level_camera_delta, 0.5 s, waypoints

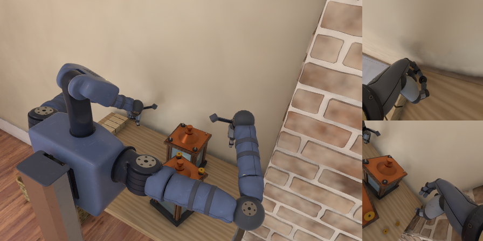R 262 790 922, 1 100 6, 19 -6 98, 38, tips 15 21 124, 24 73 126, 6 74 126, -10 40 66, -21 39 59. L -184 1115 1409, 0 100 1, 28 1 -96, 8, tips 18 -30 107, 18 -63 108, 7 -43 63, -9 -41 58, -21 -39 53. Base. Camera 1994, 4 61 79, 100 -7 0

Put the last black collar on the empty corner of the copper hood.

R500500500500500500501t500500500r500500500l501500499 L608377422500559500492t500497498i501505498m500500500r500500500l501500500 B500500500
